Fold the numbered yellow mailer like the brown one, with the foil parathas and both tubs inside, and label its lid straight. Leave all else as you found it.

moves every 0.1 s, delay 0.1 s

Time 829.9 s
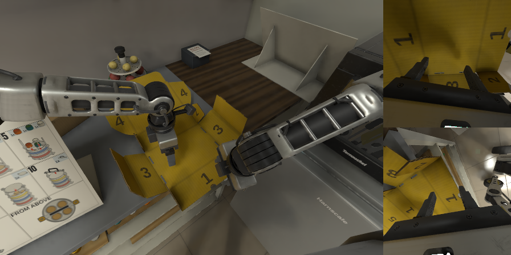C550 R526620306484594529534533412056e597535305 L484618322500600500537500407086e424537292 E490550

R501502500505483500500e511507490 L501513502500483500500
R500500500503489500500 L500507501500490500500
hold
hold
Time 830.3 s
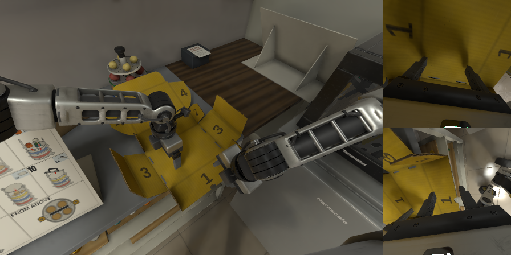C550 R526622306478593531554537425056e601538301 L485624323500600499558500418092e426542292 E490550

R499507502500500500500 L500505500500499500500
R498515505500499500500 L500511500
R497516506 L500516500500499500500
R496513506 L500516500
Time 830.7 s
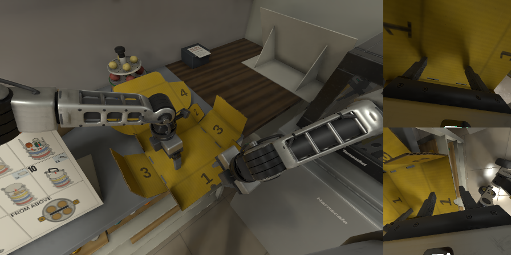C550 R526625307478593530555538425056e600540302 L484626323500600500559500419092e426543292 E490550

R495508509 L500516500
R493503512
R493495511
R494489509
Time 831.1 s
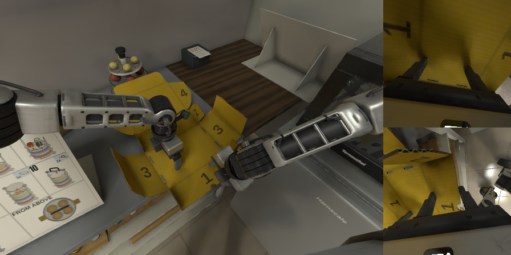C550 R524629310478593530555537425057e597542304 L485627324500600500559500419092e427544292 E490550

R492484511
R491482513501500501492
R491481513501500501500
R490482513500500500489
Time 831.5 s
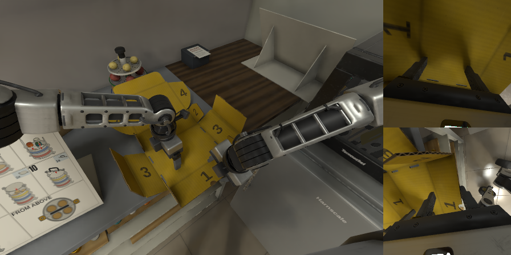C550 R523624312480594529556535425057e597538305 L484627324500600500559500420091e426544292 E490550

R487488517495500497500
R484495521491500494487
R483502523489500493500
R489511517487501491485
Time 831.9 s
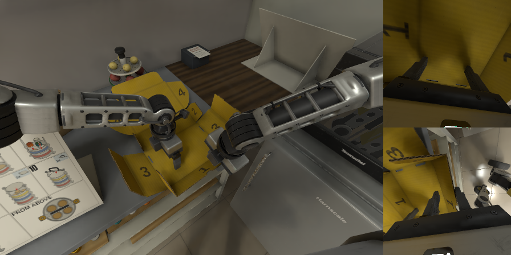C550 R520618316486597520558524422037e591532309 L484627325500600500559500420091e426544293 E490550

R495511508488501491500
R499507503489500492491 L500514498500500500503
R501504500493500496500 L499504499
R502503500498500499486 L497491500500500500504
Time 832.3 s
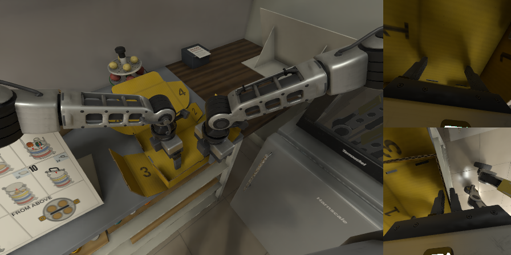C550 R517621319499600502559502420014e581531313 L484627324500600500559500420091e426544292 E490550

R502501500 L492476506
R503501498499501499500 L486465514
R502502498 L478470521
L472479524500500500503
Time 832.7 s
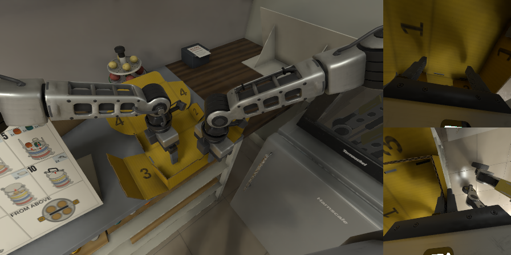C550 R518621318499600501559501420003e581531313 L481618326500600500559500420095e423538291 E490550

L467487516
R501502499 L464492503
L470498493
L479501489
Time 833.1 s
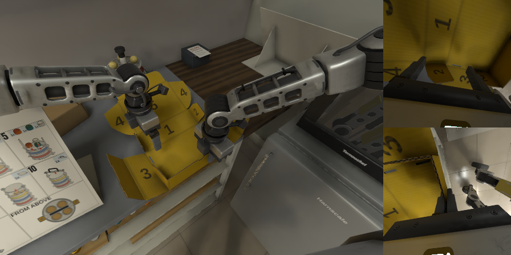C550 R518622318499600501559501420003e581532313 L467611332500600500559500420098e414534288 E490550

L490501492
L497501497499500500503
hold
hold
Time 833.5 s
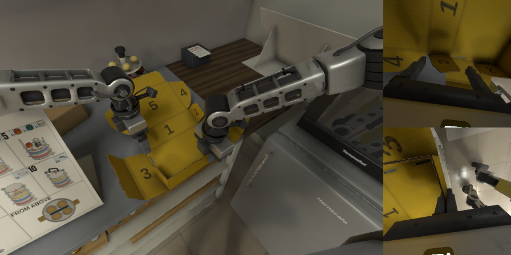C550 R518622318499600501559501420003e581532313 L461611329500600500559500420101e409534285 E490550

hold
hold
L503503495
R500501500 L507505490
L509504488
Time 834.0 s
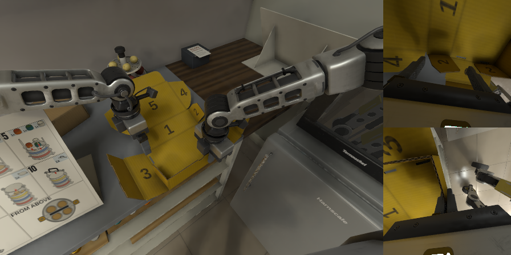C550 R518622318499600501559501420003e581532313 L462612328500600500559500420101e409534285 E490550

L510500488
L510497487500500500500
L510496486499500500497
R498501502 L508497487
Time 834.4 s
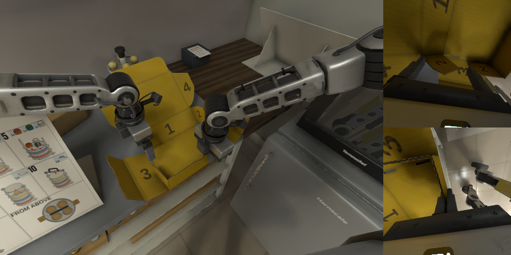C550 R518622318499600500559501420003e581532313 L466611324500600501560501420102e409534285 E490550

R495501504 L507498489498501499500
R493501506 L505499490
R491501508500502499500 L505500491499501499500
R491503508 L505502490499501499500
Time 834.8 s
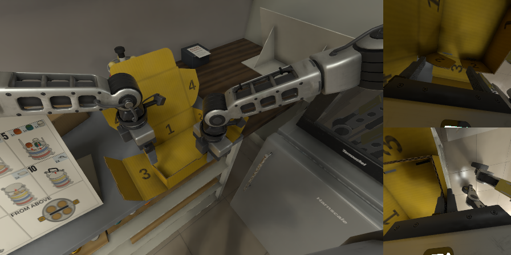C550 R516622319499600500560500420003e580532313 L468609320499600501559501419099e409532285 E490550

R493505507 L506504490e500499500
R495505505 L505504493
hold
hold
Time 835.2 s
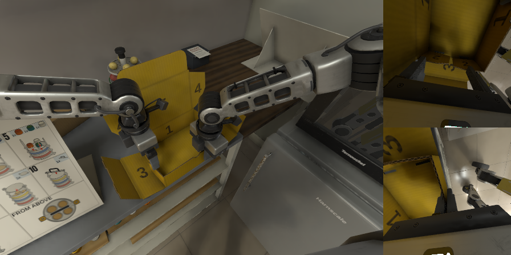C550 R514622321500600500560500420003e577533314 L470610316499600501558501419099e409532286 E490550

hold
hold
R497505503 L501503499499499499507
R498504502500501500500 L503504498499497499500
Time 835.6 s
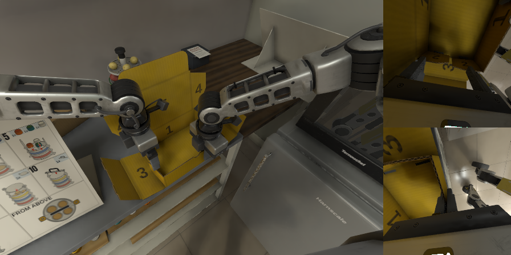C550 R514622321500600500560500420002e577533314 L470610316499600501558501419099e409532286 E490550

R499504501500500500500 L502507498
R499502500500499500540 L501510498
R499497500500499500540
R499490500500500499537
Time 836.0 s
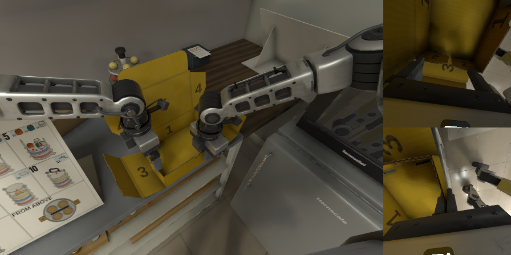C550 R515622321500600500560500420013e578533314 L471610316499600502560502420106e409533286 E490550

R500480502e502485500 Le500504500
R500474501499502500500
R501467502497508501500
R502461504495514501500
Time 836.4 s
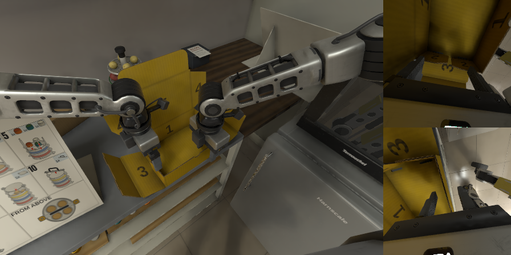C550 R514614321500600500559500419050e579527314 L471609316500600502561502420106e409532286 E490550

R506461510494518500500
R511465516494519500500
R517472523494518501500e515488493
R521478527493518501500
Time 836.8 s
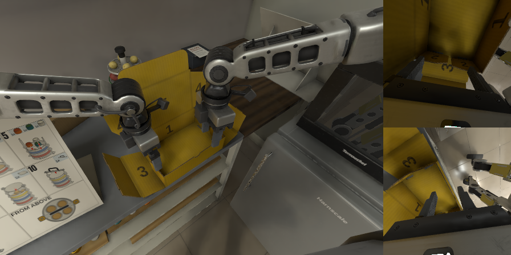C550 R517597324498600492538494408050e585521312 L471609316500600501561501420106e410532286 E490550

R523482530493518501500
R525487531494518501493
R527491531494518501500
R528494530494519500492
